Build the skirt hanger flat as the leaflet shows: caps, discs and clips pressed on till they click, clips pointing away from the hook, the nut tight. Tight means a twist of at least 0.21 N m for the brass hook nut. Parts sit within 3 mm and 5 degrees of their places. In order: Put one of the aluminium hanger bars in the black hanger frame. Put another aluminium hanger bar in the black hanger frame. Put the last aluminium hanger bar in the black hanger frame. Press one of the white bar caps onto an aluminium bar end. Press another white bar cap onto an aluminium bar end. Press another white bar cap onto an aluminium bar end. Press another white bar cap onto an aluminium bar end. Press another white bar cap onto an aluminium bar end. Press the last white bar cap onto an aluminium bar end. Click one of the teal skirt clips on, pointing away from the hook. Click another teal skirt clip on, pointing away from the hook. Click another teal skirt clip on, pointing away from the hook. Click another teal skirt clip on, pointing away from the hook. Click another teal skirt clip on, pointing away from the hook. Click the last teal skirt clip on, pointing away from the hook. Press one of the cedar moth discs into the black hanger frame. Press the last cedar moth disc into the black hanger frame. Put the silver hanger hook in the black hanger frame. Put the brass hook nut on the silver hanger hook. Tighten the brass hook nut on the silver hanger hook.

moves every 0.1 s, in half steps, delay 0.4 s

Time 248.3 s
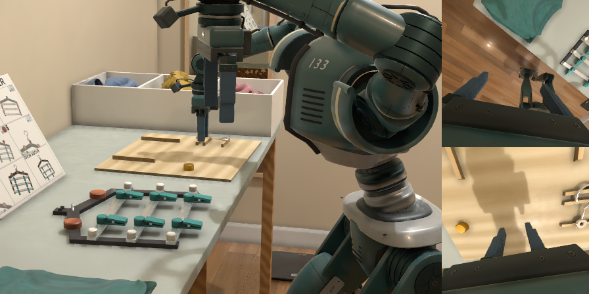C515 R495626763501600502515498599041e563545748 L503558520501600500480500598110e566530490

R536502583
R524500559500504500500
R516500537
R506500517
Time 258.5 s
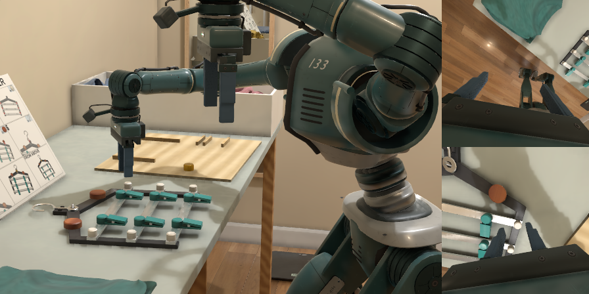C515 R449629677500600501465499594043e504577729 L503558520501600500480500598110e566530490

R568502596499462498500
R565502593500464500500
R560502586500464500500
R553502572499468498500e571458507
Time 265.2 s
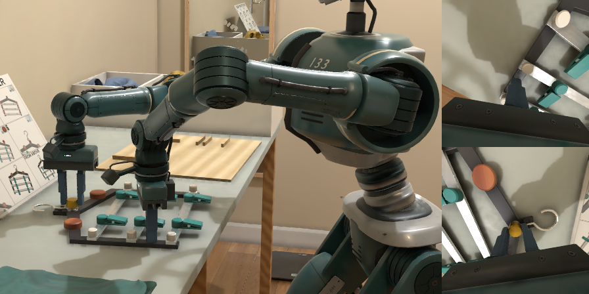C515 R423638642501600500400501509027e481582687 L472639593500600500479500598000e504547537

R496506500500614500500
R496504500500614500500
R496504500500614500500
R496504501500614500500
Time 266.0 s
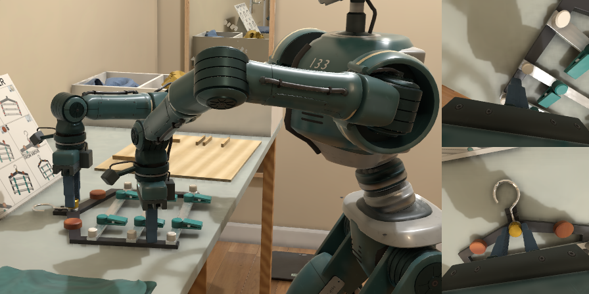C515 R423638642502600500522499597027e482587685 L472639593500600500479500598000e504547537

R496504501500614500500
R496504501500614500500
R496504501500614500500e502508495
R497502503500608500500
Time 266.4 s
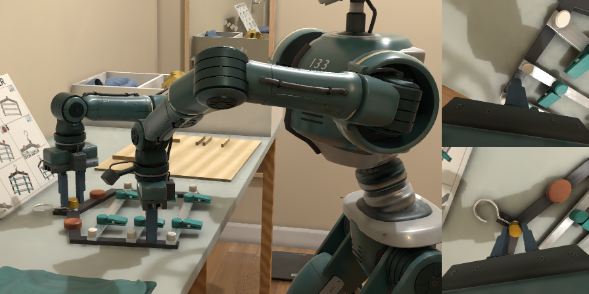C515 R423638642502600500586498552027e483589683 L472639594500600500479500598000e504547537

R497502503500570500500
R497502503500528500500
hold
hold
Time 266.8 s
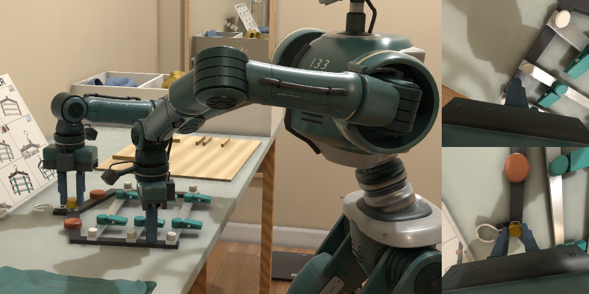C515 R423638642501600500597499474027e483592682 L472639594501600500479500598000e504547537

R496504501500502500510
R496504501500502500509
hold
R500500500
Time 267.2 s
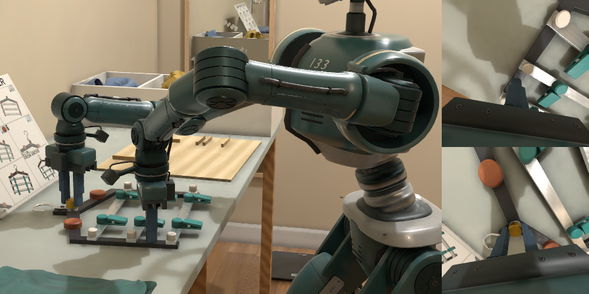C515 R423638642501600500584499446027e484592681 L472639594501600500479500598000e504547537

R500500500500496500500
R500500500500484500500
R498498501500466500500
R498498501500434500500
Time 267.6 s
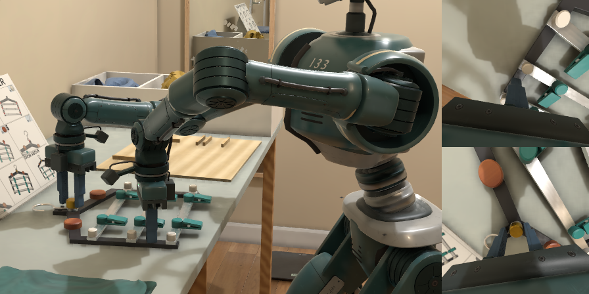C515 R423638642501600500584499446036e484592681 L472639594501600500479500598000e504547537

R498500501500406500500
R500502500502392499500
R500502500502392499500
R500502500500390500500e495486510
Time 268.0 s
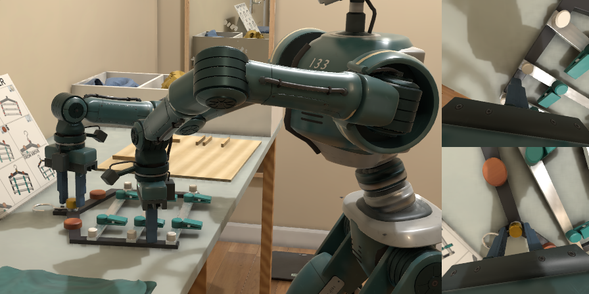C515 R423638642501600500588499452036e484592682 L472639594501600500479500598000e504547537

R498502501500390500500
R498502501500390500500
R499502498500390500500
R500500500500390500500
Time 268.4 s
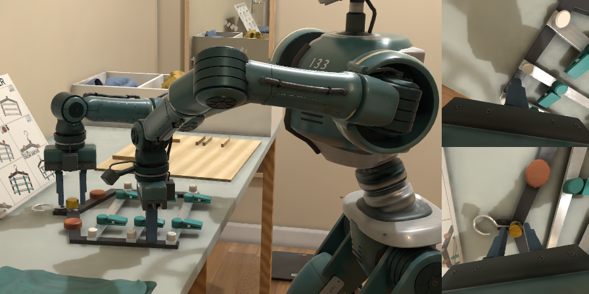C515 R423638642501600501597499526036e483590683 L472639594501600500479500598000e504547537

R500502500500390500500
R498502501500390500500e493484505
R497502499502390499500
R498500501500390500500
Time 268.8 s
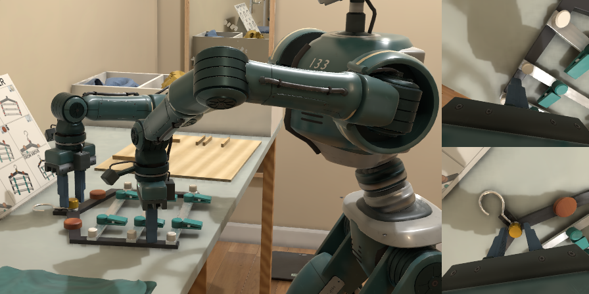C515 R423638642501600501558499581036e482588685 L472639594501600500479500598000e504547537

R500502500499390498500
R500502500500390500500
R497502499500390500500
R498502501500388500500
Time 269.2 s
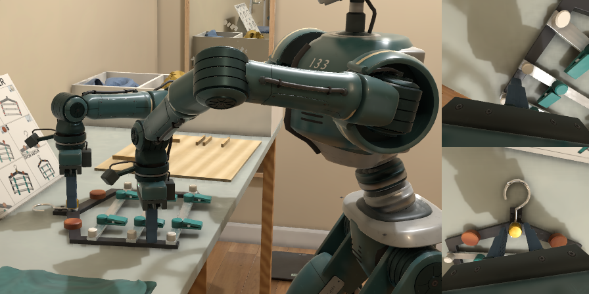C515 R423638642501600500474500597036e482585686 L472639594501600500479500598000e504547537

R498502501500388500500e495484504
R500502500500390500500
R500500500500390500500
R500502500500390500500
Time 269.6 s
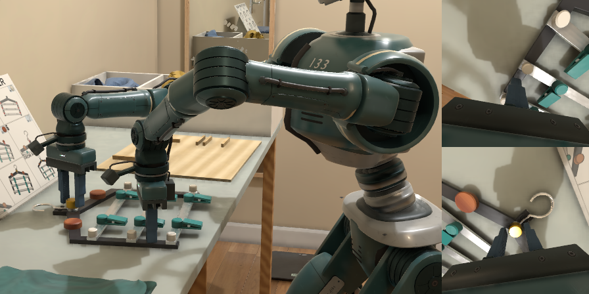C515 R423638642501600500413501550036e481584686 L472639594501600500479500598000e504547537

R498502501500390500500
R498502501500390500500
R499502498500390500500
R500502500500390500500
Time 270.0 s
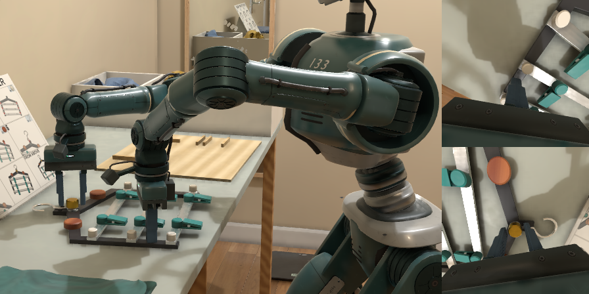C515 R423638642501600500404501473036e481581687 L472639594501600500479500598000e504547537

R500500500500390500500e497488503
R498500501500390500500
R498502501500396500500
R498502501500434500500
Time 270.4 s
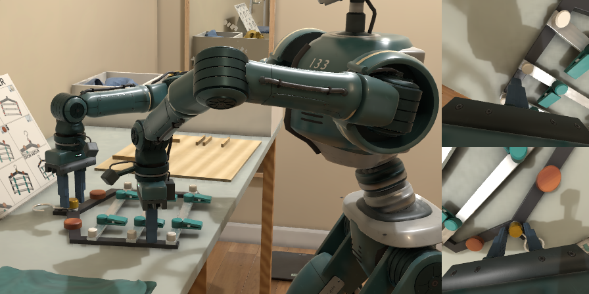C515 R423638642501600500451501413036e480580687 L472639594501600500479500598000e504547537

R498502501500474500500
hold
R500502500500500500485
hold
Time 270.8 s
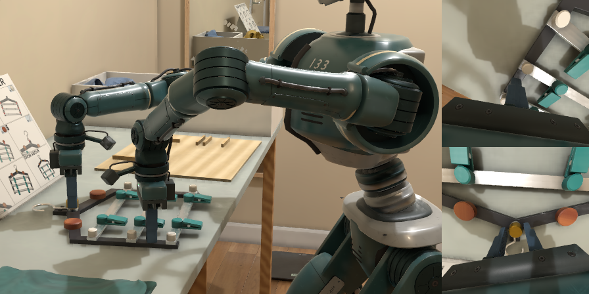C515 R423638642501600500526500403036e480579687 L472639594501600500479500598000e504547537

hold
hold
R498502501500504500500
R498506501500516500500
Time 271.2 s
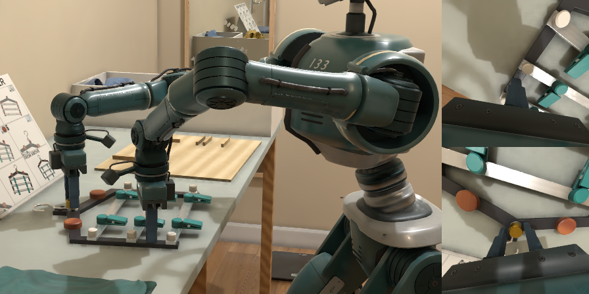C515 R423638642501600500537500407033e480578688 L472639594501600500479500598000e504547537

R498508501500534500490
R498510501500566500500
R498510501500596500500
R498510501500612500500e499502498
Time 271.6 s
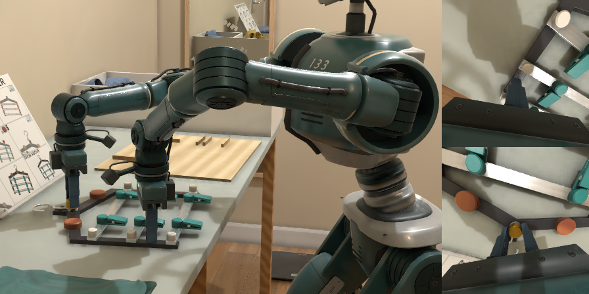C515 R423638642501600500536500407027e480579688 L472639594501600500479500598000e504547537

R498510501500614500500e502506499
R496510501500614500500e504508500
R496508501500614500500
R496508501500614500500
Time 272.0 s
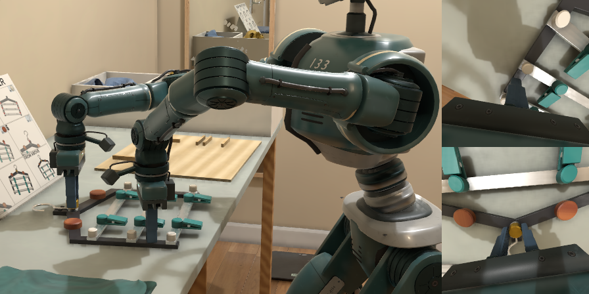C515 R423638642501600500494500400027e480580687 L472639594500600500479500598000e504547537

R496508501500614500500
R499508503500614500500
R499508503500614500500
R499508503500616500500e503508501
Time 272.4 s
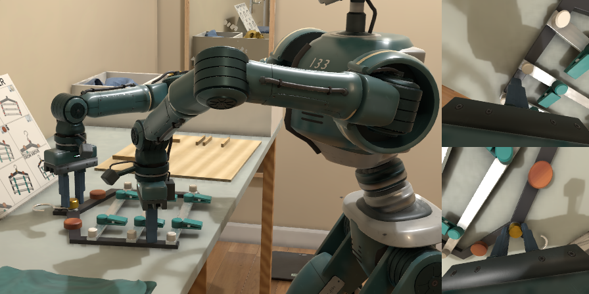C515 R423638642501600500424501435027e480580687 L472639594500600500479500598000e504547537

R499508503500614500500e499506498
R499508503500614500500e502508499
R499508503500614500500
R499508503500614500500
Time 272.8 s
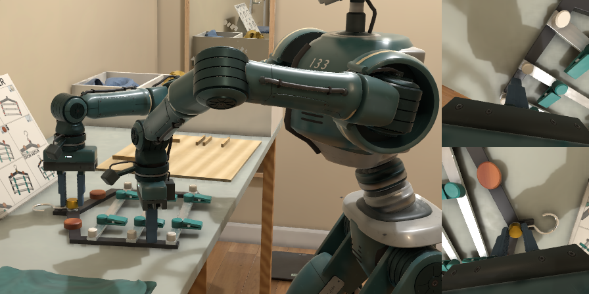C515 R423638642501600500400501510027e481583686 L472639594501600500479500598000e504547537

R499508503500614500500
R501508502500614500500
R500506500499614498500e503510497
R500506500499614498500
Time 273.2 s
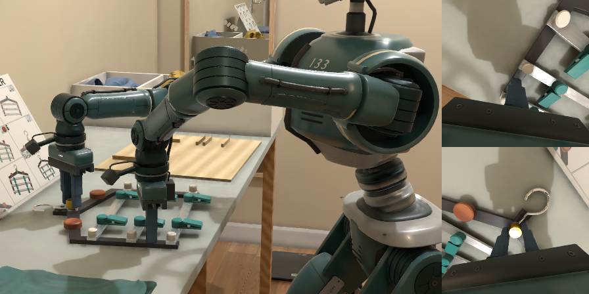C515 R423638642501600500438500579027e481584686 L472639594501600500479500598000e504547537

R500506500499614498500
R500506500500614500500
R500506500500614500500
R497506499500614500500e504510494
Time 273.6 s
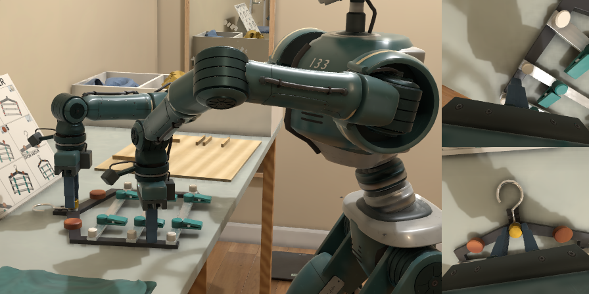C515 R423638642501600500514500599027e482586685 L472639594501600500479500598000e504547537

R497506499500614500500
R497506499498614501500
R497506499498616501500
R497504499500614500500e503512492
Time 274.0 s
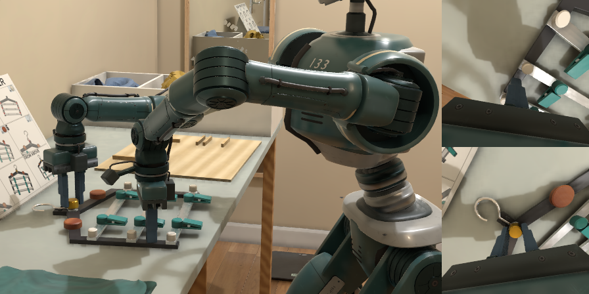C515 R423638642501600501575499567027e483589684 L472639594501600500479500598000e504547537

R497504499500608500500
R496504500500570500500
hold
hold
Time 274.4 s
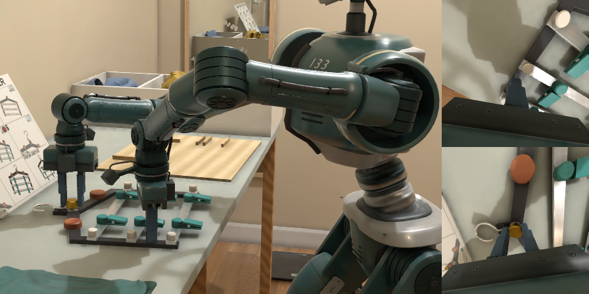C515 R423639642501600500598499482027e484592682 L472639594500600500479500598000e504547537

hold
R496504500498502501510
R496504500498502501509
R496504500500500500500
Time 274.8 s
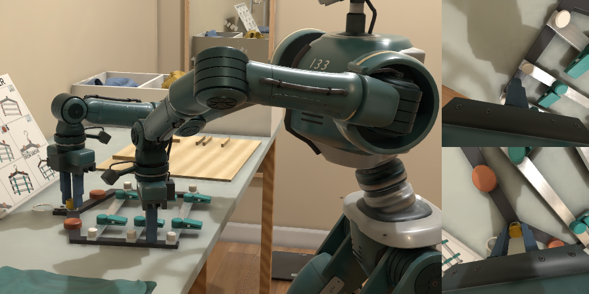C515 R423639642502600501578499437027e484593681 L471639594500600500479500598000e504547537

R499502498
R499500498500492500500
R500498500500476500500
R500498500500450500500
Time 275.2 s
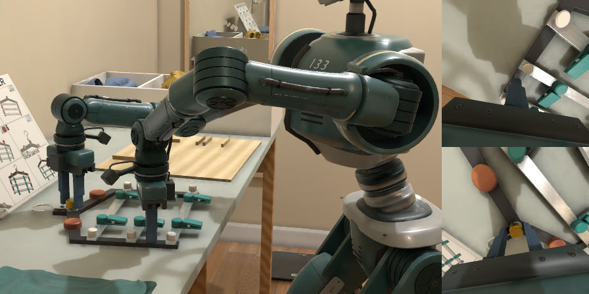C515 R423639642501600500577499436036e484593681 L471639594501600500479500598000e504547537

R500498500500418500500
R498500501500396500500
R498502501500388500500e495484510
R498504501500388500500
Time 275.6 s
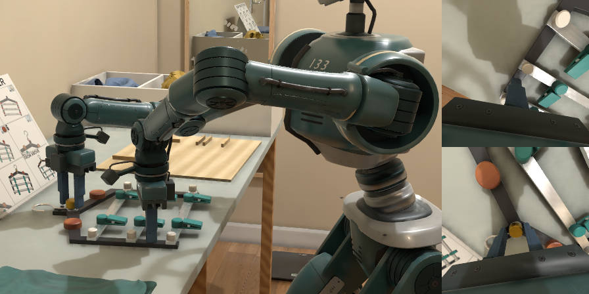C515 R423639642501600500584499446036e484593681 L471639594501600500479500598000e504547537

R500502500500388500500
R499502498500386500500
R500502500500386500500
R498502501500388500500e495484508
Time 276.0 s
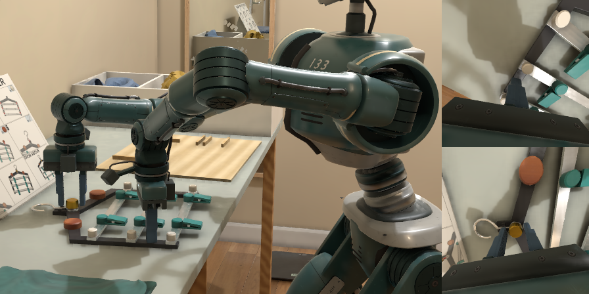C515 R423638642501600500599499515036e483591683 L471639594501600500479500598000e504547537

R498500501500388500500
R498500501502388499500
R499502498500386500500
R499502498500386500500
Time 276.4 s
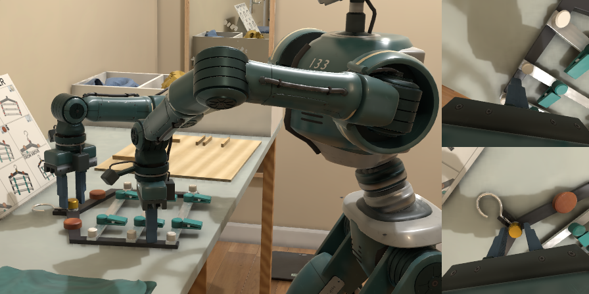C515 R423639642501600500557499582036e483589684 L471639594501600500479500598000e504547537

R500502500500388500500
R500502500500388500500
R500502500500388500500e496484506
R498502501500388500500
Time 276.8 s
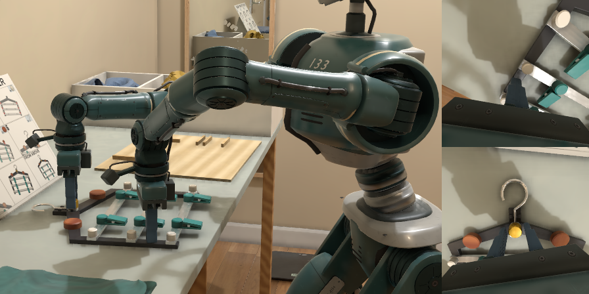C515 R423638642501600500480500598036e482586685 L471639594501600500479500598000e504547537

R498500501502388499500
R500502500502386499500
R499500498500386500500
R498502501500388500500
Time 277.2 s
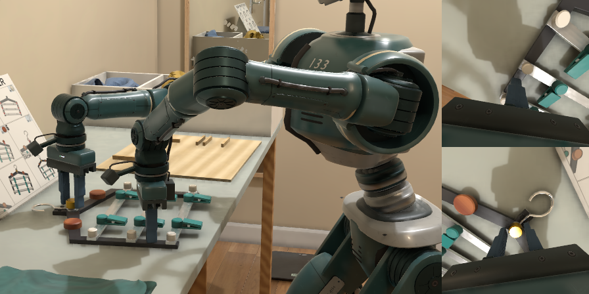C515 R423638642501600500416501554036e481584686 L471639594501600500479500598000e504547537

R498502501500388500500
R500502500500388500500
R500502500500388500500e498488505
R500502500500388500500
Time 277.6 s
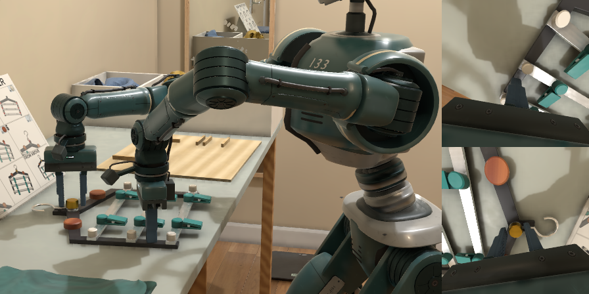C515 R423638642501600500403501476036e481582687 L471639594501600500479500598000e504547537

R498502501499388498500
R498502501499388498500
R498500501500386500500
R500500500500410500500
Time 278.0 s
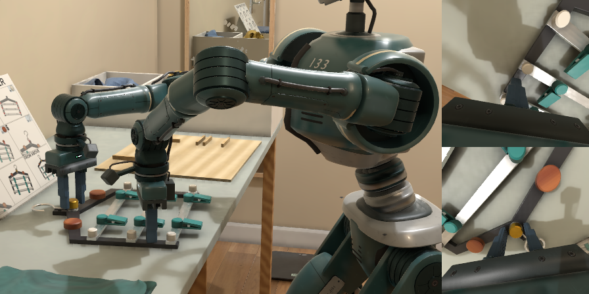C515 R423638642501600500441501419036e480580687 L471639594501600500479500598000e504547537

R500502500500454500500
hold
hold
R498502501500500500485
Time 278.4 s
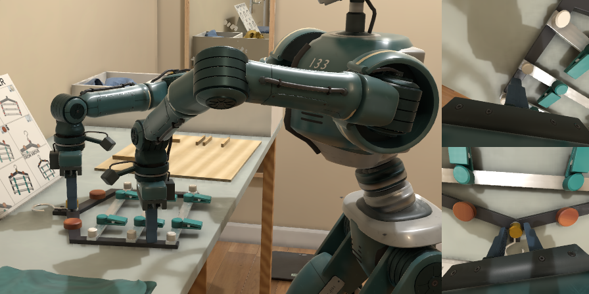C515 R423638642501600500526500404036e480579687 L471639594501600500479500598000e504547537

hold
hold
hold
hold
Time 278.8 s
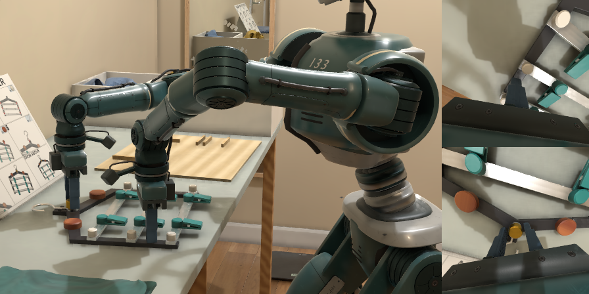C515 R423638642501600500537500407036e480579687 L471639594501600500479500598000e504547537

hold
R498504501500510500490
R498508501500524500500
R498510501500550500500e497500497
R498510501500582500500
R498510501500606500500
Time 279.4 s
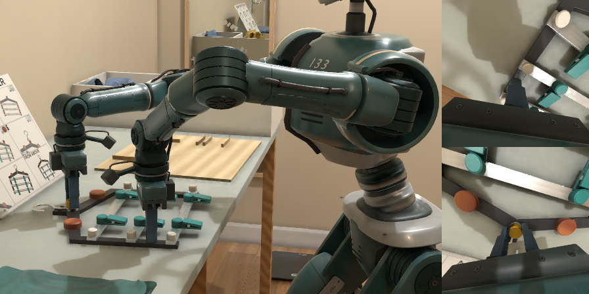C515 R423638642501600500537500407027e480579687 L471639594501600500479500598000e504547537

R498510501500614500500
R498510501500614500500
R498508501500614500500
R498508501500614500500e502506499
